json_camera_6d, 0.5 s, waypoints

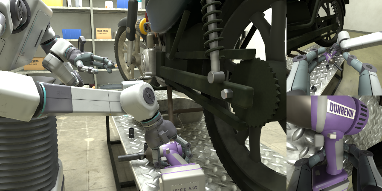R 103 202 666, 49 83 28, 83 -54 13, 32, tips 0 -24 145, 12 24 147, -12 25 146. L -143 -91 771, 75 39 -53, -64 28 -71, 44, tips 0 31 145, 12 -30 147, -12 -30 147. Camera 388, -1 -97 -23
{"right": {"position": [0.103, 0.202, 0.666], "rotation": [-0.261, -0.169, 0.950, 0.834, -0.535, 0.134], "gripper": 0.032, "thumb": [0.000, -0.024, 0.145], "index": [0.012, 0.024, 0.147], "middle": [-0.012, 0.025, 0.146]}, "left": {"position": [-0.143, -0.091, 0.771], "rotation": [0.130, -0.876, -0.464, -0.643, 0.281, -0.712], "gripper": 0.044, "thumb": [0.000, 0.031, 0.145], "index": [0.012, -0.030, 0.147], "middle": [-0.012, -0.030, 0.147]}}

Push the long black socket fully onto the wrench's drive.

{"right": {"position": [0.103, 0.208, 0.668], "rotation": [-0.254, -0.176, 0.951, 0.841, -0.526, 0.127], "gripper": 0.016, "thumb": [0.000, 0.011, 0.126], "index": [0.012, -0.006, 0.134], "middle": [-0.012, -0.005, 0.134]}, "left": {"position": [-0.143, -0.090, 0.771], "rotation": [0.141, -0.872, -0.469, -0.646, 0.278, -0.711], "gripper": 0.044, "thumb": [0.000, 0.032, 0.145], "index": [0.012, -0.030, 0.147], "middle": [-0.012, -0.029, 0.147]}}
